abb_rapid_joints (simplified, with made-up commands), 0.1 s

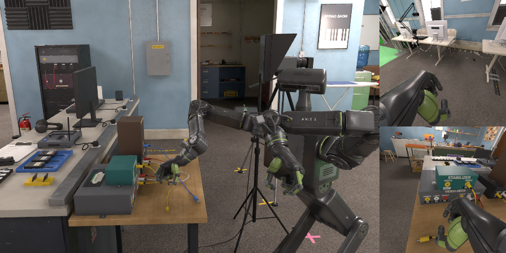R joints 109 46 -117 112 -130 75 -37, 566 -219 928, 42 28 -86, 55 -84 0, 12, tips 18 27 106, 17 66 108, 6 43 74, -10 40 66, -21 39 60. L joints 138 43 -122 106 82 -109 161, 492 330 1106, 51 12 -85, 24 -97 1, 12, tips 17 -27 106, 18 -66 108, 6 -43 74, -10 -40 66, -21 -39 59. Torso joints 344. Base. Camera 1103 895 1516, -49 -83 -26, -86 51 -1
T_ROB_R: MoveAbsJ [109.2,45.5,-116.7,111.9,-130.3,75.0,-37.0], v10, fine, tool0;
T_ROB_R: g_MoveTo 12.0;
T_ROB_R: Set_thumb [17.5,27.5,105.9];
T_ROB_R: Set_index [17.5,65.8,107.6];
T_ROB_R: Set_middle [6.4,43.0,73.8];
T_ROB_R: Set_ring [-9.7,40.1,65.6];
T_ROB_R: Set_little [-21.4,38.9,59.6];
T_ROB_L: MoveAbsJ [138.3,42.9,-121.9,105.9,82.0,-108.8,161.1], v10, fine, tool0;
T_ROB_L: g_MoveTo 12.3;
T_ROB_L: Set_thumb [17.4,-27.4,106.0];
T_ROB_L: Set_index [17.6,-66.1,107.6];
T_ROB_L: Set_middle [5.9,-43.3,74.1];
T_ROB_L: Set_ring [-9.6,-40.3,65.8];
T_ROB_L: Set_little [-21.3,-38.8,59.4];
Set_torso [343.7];
Set_base [0.0,0.0,0.0];

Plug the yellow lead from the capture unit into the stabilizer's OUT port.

T_ROB_R: MoveAbsJ [107.1,46.0,-117.1,111.0,-133.2,66.8,-43.0], v150, fine, tool0;
T_ROB_R: Set_thumb [17.6,27.4,105.9];
T_ROB_R: Set_index [17.9,65.6,107.6];
T_ROB_R: Set_middle [6.3,43.1,73.9];
T_ROB_R: Set_ring [-9.8,40.7,65.4];
T_ROB_R: Set_little [-21.2,39.0,59.7];
T_ROB_L: g_MoveTo 11.9;
T_ROB_L: Set_thumb [17.4,-27.5,106.0];
T_ROB_L: Set_index [17.6,-65.9,107.6];
T_ROB_L: Set_middle [5.9,-43.4,74.3];
T_ROB_L: Set_ring [-9.7,-39.9,65.2];
T_ROB_L: Set_little [-20.9,-38.8,59.2];
